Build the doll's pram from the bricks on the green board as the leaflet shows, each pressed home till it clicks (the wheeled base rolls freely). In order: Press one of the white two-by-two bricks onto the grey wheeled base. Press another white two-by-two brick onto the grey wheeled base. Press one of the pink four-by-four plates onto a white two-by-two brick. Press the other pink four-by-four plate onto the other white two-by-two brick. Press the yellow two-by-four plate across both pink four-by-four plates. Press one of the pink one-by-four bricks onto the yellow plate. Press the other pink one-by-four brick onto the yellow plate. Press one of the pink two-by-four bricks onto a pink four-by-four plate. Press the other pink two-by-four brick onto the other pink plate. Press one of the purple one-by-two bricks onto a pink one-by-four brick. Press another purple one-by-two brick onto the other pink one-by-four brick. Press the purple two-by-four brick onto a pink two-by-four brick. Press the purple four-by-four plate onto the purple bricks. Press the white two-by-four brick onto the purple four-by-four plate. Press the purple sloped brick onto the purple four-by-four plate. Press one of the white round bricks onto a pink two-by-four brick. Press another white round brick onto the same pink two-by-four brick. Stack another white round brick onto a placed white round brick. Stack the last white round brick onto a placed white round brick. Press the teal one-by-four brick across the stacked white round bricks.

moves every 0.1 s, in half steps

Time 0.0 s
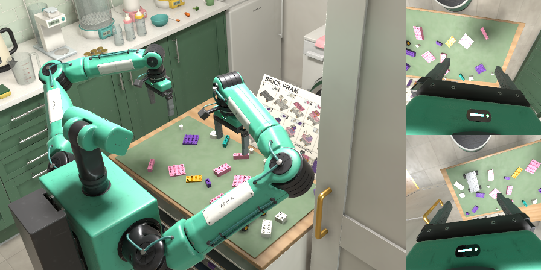C536 R505741575500600500436500577110e538699488 L442753657501600500437501577110e350713657

R500498496 L499498497
R501498482500502500500
R506498462500504500500
R512498435500508500500
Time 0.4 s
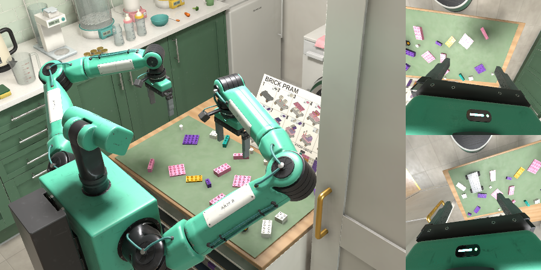C536 R506741570500600499438501579110e539699485 L442753657501600500437501577110e350713657

R515498412500512500500
R518498395500512500500e513512404
R518500388500514500500e508514392
R520498385500516500500e505522390
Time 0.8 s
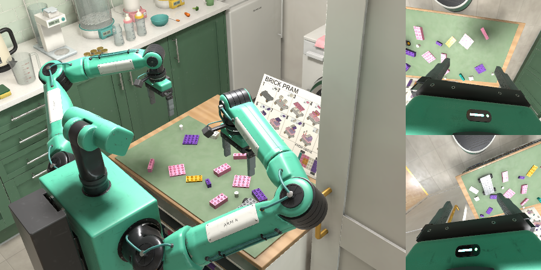C536 R510741548500600500447500585110e541702464 L442753657501600500437501577110e350713656

R520498385500514500500e502530388 L499498497
R519498382499514502500e494536389
R519498382499516502500e489542390
R517500393498514499500e485542402
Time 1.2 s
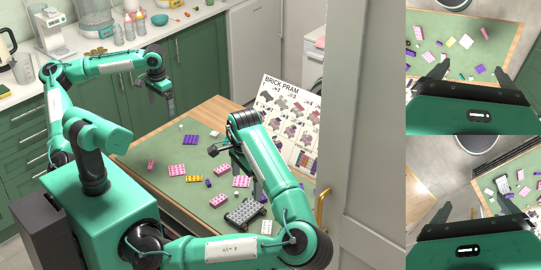C536 R514741523500600501456499590110e540709439 L442753657501600500437501577110e350713657

R515500409498512499500e484538419
R512498431497508501500
R509496452497506501500
R504498472
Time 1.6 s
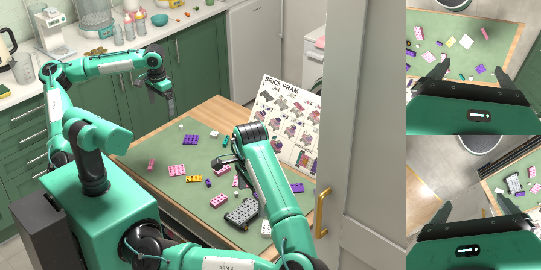C536 R517741510500600500462500592110e537717425 L442753657501600500437501577110e350713657

R500498488500502500500
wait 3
R498500499
R497498498
hold
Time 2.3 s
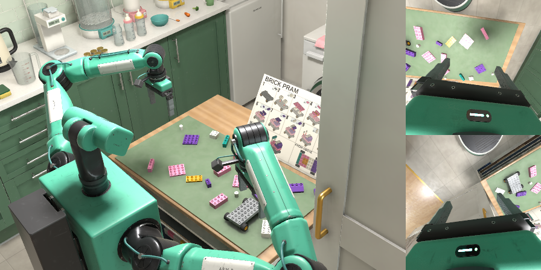C536 R517741509500600500462500593110e536718423 L442753657501600500437501577110e350713657

hold
hold
B503496498
B509486493
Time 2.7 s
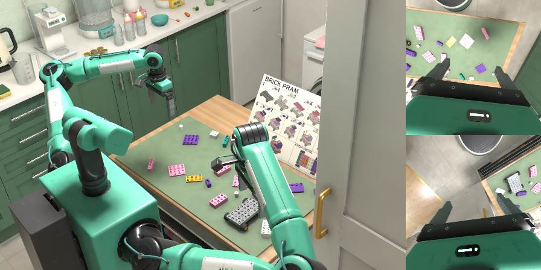C536 R517740508500600500463500593110e537718423 L444753657501600500437501578110e351713657

B517473488
B524463483
B529456479
B529454478
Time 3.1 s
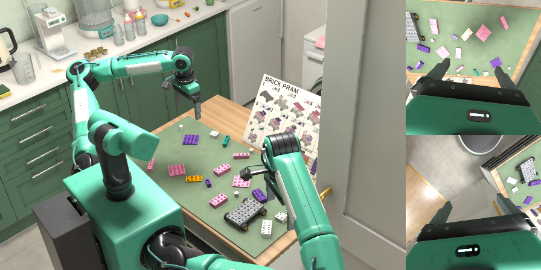C536 R538741495499600500468500595110e549718411 L472753647501600500441500581110e376713653

B527458481
B521467485
B514479490
hold
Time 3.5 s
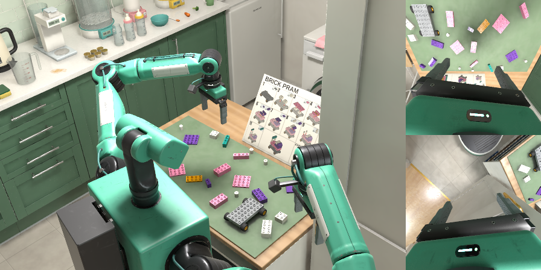C536 R551741484499600500472500596110e561717399 L492753639500600500444500583110e398713649

hold
hold
hold
R507502495500500500500
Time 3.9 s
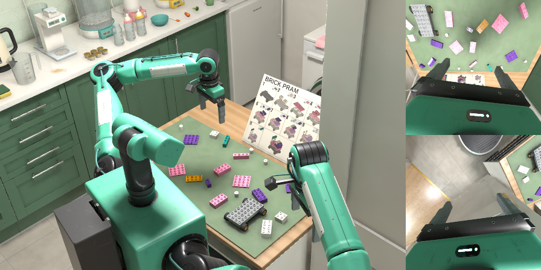C536 R549741486500600500472500596110e561717398 L490753640501600500444501583110e399713649

hold
hold
hold
hold
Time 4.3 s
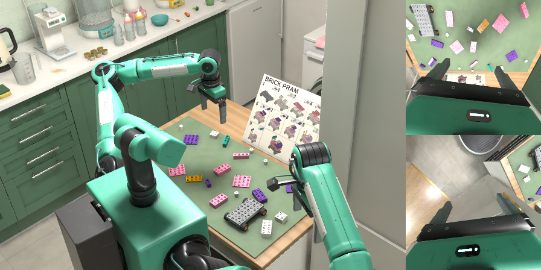C536 R550741485500600500471500596110e561717398 L491753640501600500444501583110e399713649

hold
L512510484501508498460
L525524468501518498460
L536536454500526500460
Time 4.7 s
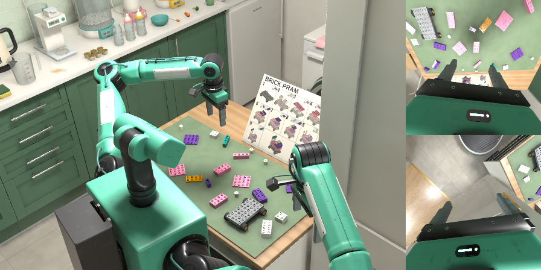C536 R550741485500600500471500596110e561717399 L494757636501600500452500588070e401713649

L544544442500532500466
L551552435500538500500e566490501
L555556428500540500500e574490499
L556556426500540500500e580494497
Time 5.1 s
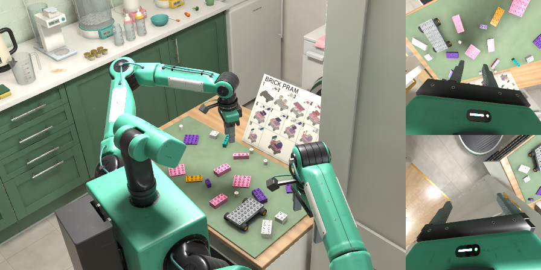C536 R550741485500600500471500596110e561717399 L506769621501600500479500598044e415711649

L558556427499542497500e586500494
L558556427499542497500e587506492
L555556428498542499500e591510490
L555556428500542500500e593514486
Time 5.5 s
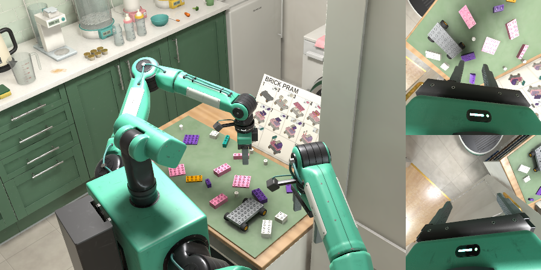C536 R550741485500600500471500596110e561717399 L519781605501600500510500599044e434712647

L557558429501542498500e596518481
L557558429499540497500e594522475
L557556429498540499500e595526471
L557556429498542499500e592530467
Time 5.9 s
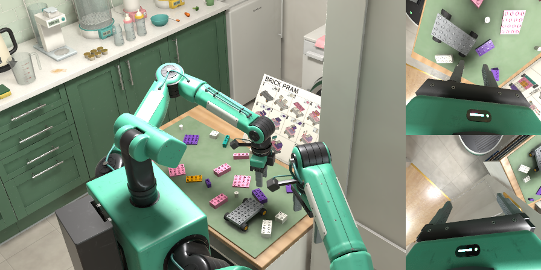C536 R550741485500600500471500596110e561717399 L532794589501600500541500591044e455716642

L557556429499542497500e591534462
L551552435501538498500e582534461
L543548444501532498500e572534463
L532542460498522499500e549530475
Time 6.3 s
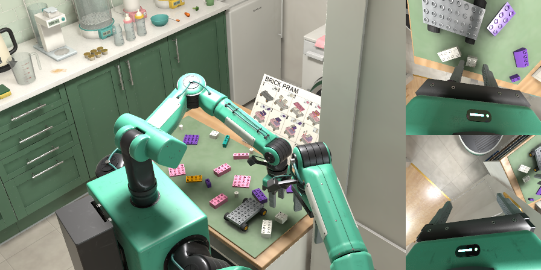C536 R550741485500600500471500596110e561717399 L543806576501600500563500577044e473723633

L518538476498514499500
L506526490501508498500
L500516496501504498500
hold
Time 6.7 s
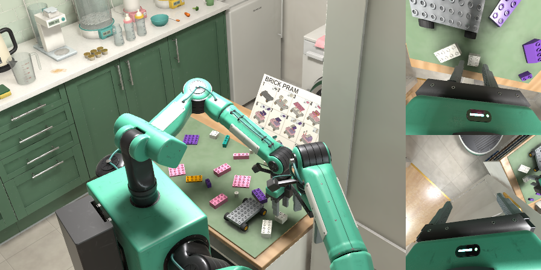C536 R550741485500600500471500596110e561717399 L545811573501600500568499574044e477726631

hold
hold
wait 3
L495496501
hold
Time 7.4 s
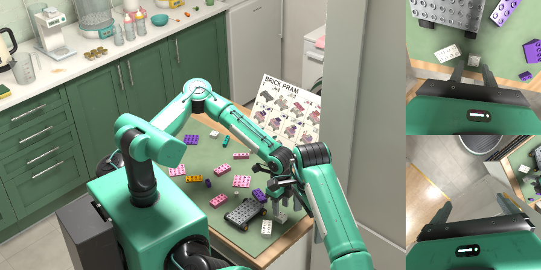C536 R550741485500600500471500596110e561717399 L545811574501600500567499574044e477727631

L497498501
hold
L498502499
L500518500
L503534499498500499500
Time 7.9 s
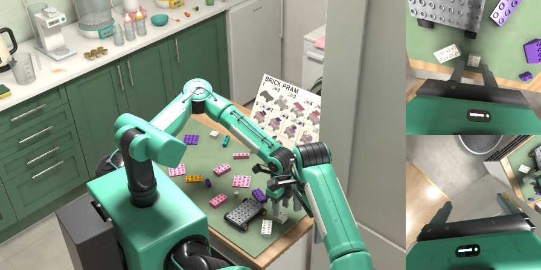C536 R550741485500600500471500596110e561717399 L545813573501600500567499574044e478728631

L503538499
L499530502
L497520501
L497510501500500500460
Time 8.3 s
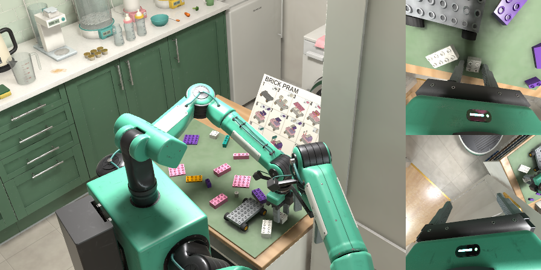C536 R550741485500600500471500596110e561717399 L546820573501600499567500574044e479732631

L497506501500500500460
L497504501500500500460
hold
L497504501
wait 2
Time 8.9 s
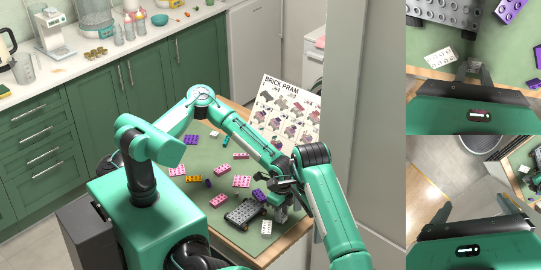C536 R550741485500600500471500596110e561717399 L546821573501600499567500574030e479733631

hold
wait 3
L494480499e496484500
L487456499e486468504
L461442501501502498500
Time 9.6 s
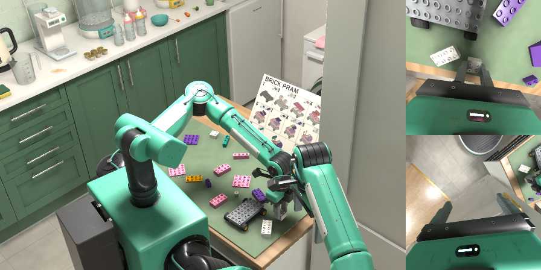C536 R551741485500600500471500596110e561718399 L544815573501600499568500574030e478729631

L429446499
L404458498500504500500
L392470500499504502500e436474535
L393482501499504502500e438478532
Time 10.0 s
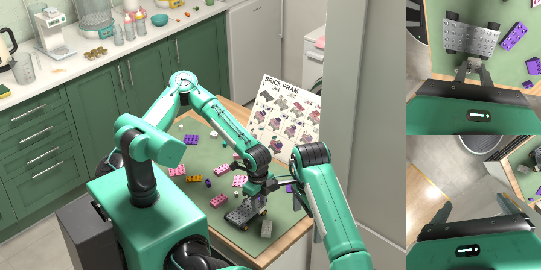C536 R550741485500600500471500596110e561717399 L524807573502600499570499572030e466722638

L404490498
L426502497499502502500
L450514499
L472518500
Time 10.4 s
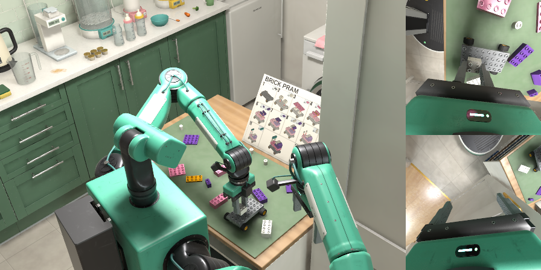C536 R550741485500600500471500596110e561717398 L510808573502600499571500571030e457721643

L486516501
L493508501502500501500
hold
L498498499
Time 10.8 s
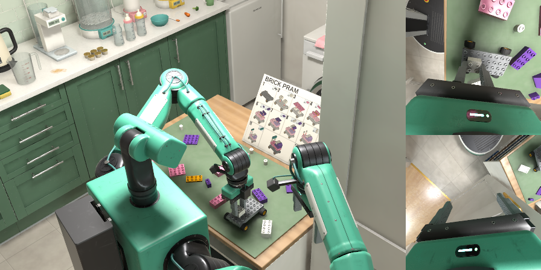C536 R550741485500600500471500596110e561717399 L509810573501600499570500571030e457722643

hold
hold
L500502500
L500506500501502498500
L498508499
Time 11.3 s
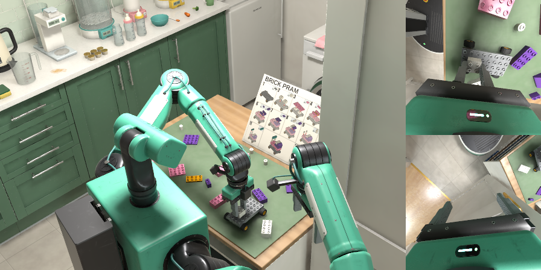C536 R550741485500600500471500596110e561717399 L510811573502600500571499570030e457723643

L498508499
L497506501
L497506501
L496510500
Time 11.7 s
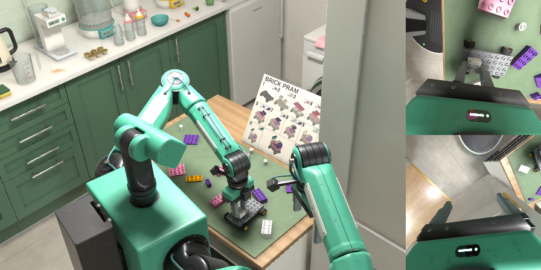C536 R550741485500600500471500596110e561717399 L510812573502600500571499570030e458723643

L496514500
L496518502
L496520502
hold
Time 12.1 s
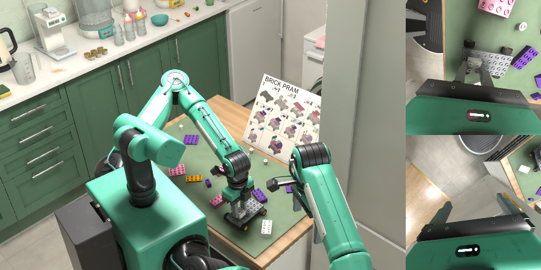C536 R550741485500600500471500596110e561717399 L510812573501600500571499570030e458723643

hold
L497510501
L497500501e497494501
L497496501498500499500
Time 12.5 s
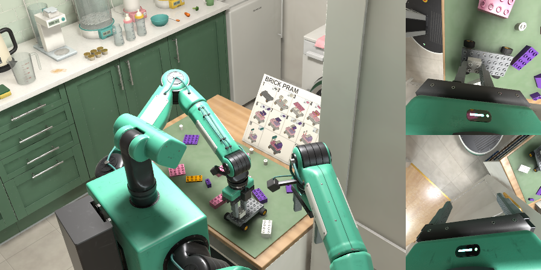C536 R550741485500600500471500596110e561718399 L510812573502600500571499570030e458723643

L498494499
L496492500
hold
hold
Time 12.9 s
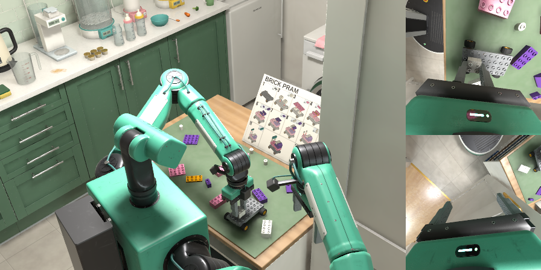C536 R550741485500600500471500596110e561717399 L509811573502600499571499570030e457722643

L497498501
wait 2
L497500501
L499502502502498501500
L499504502
L498506499
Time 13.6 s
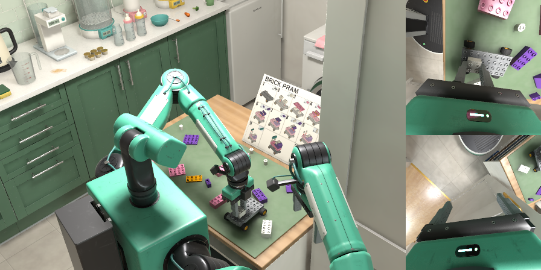C536 R550741485500600500471500596110e561717399 L510811573501600500571499571030e458722642

L498506499
L497506501
L496508500
L496512500
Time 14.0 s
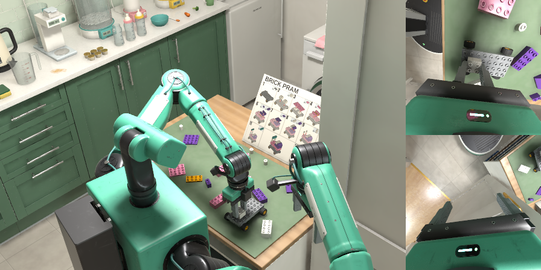C536 R550741485500600500471500596110e561717399 L510812573501600500571499571030e458723642

L495514501
L496514502
hold
hold
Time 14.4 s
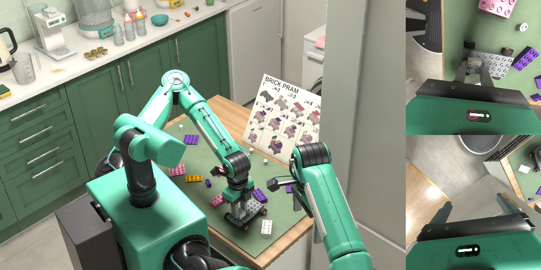C536 R550741485500600500471500596110e561717399 L510813573502600500571499571030e458723643

L496506500
L496502500500500500510
L497500501
hold
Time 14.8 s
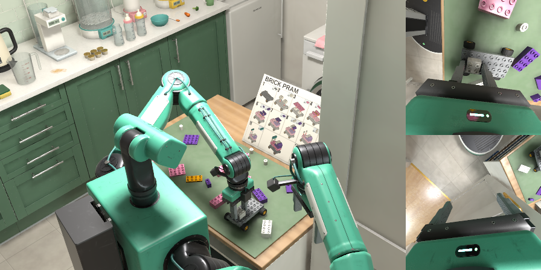C536 R550741485500600500471500596110e561718399 L510813573502600500571499571040e458724643

hold
L496494500
L497476501
L498458508
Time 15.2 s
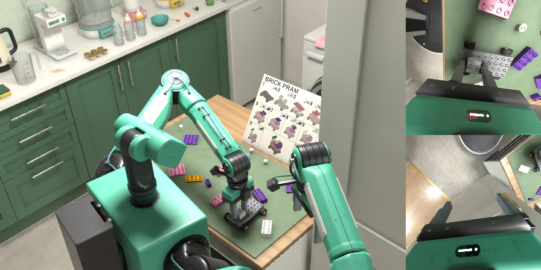C536 R550741485500600500471500596110e561717399 L510811573501600500571499571040e457723643

L493454533498498499500
L488460562498496499514e431486525
L482478589500494500500e416498530
L479496605500494500500e411514530
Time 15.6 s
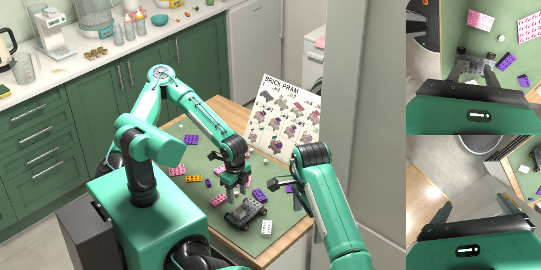C536 R550741485500600500471500596110e561717399 L508803585502600499569499573054e443720648

L480504613500494500500
L481504611500494500500
L480504608503494499500
L479504610503494499500e430518511
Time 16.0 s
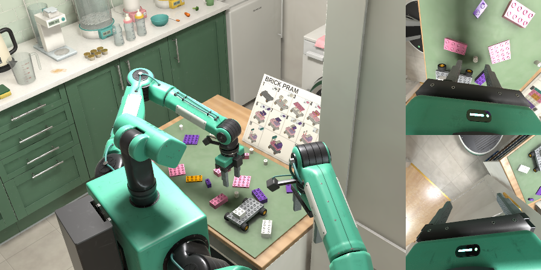C536 R550741485500600500471500596110e561718398 L504804610502600499565499576054e424726654

L481504611500494500500e436516507
L482504609500494500500e444518505
L479506610502494501500e452518503
L481504611503494499500e458516501
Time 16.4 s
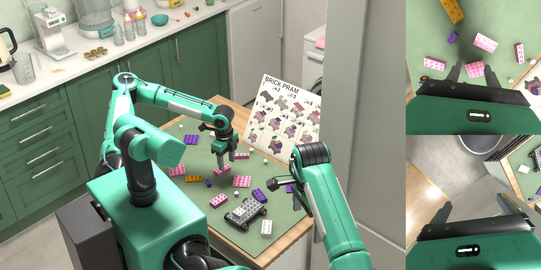C536 R550741485500600500471500596110e561718399 L499805635502600499562500578054e410729655

L482504609503492499500
L482504609
L482504609502494501500
L482504609500492500500e488508500
